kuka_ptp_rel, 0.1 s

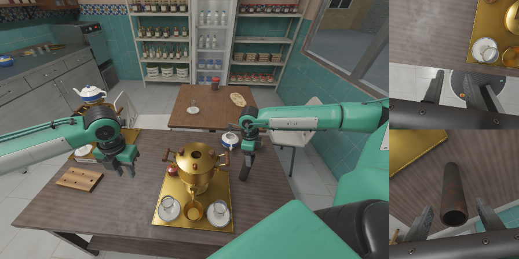R joints 106 79 -124 117 -96 86 1, 414 -469 889, -19 -14 -97, 60 -80 0, 70. L joints 90 23 -89 109 90 -92 -130, 500 21 991, 0 1 -100, -58 -82 -1, 33. Torso joints 634. Base. Head -27 40. Camera 130 -41 1434, 68 -35 -65, -46 -89 0

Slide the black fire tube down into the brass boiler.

R: PTP_REL {A1 0.01, A2 0.01, A3 0.02, A4 -0.14, A5 0.15, A6 0.08, A7 -0.17}
R: GRIP(29.8)
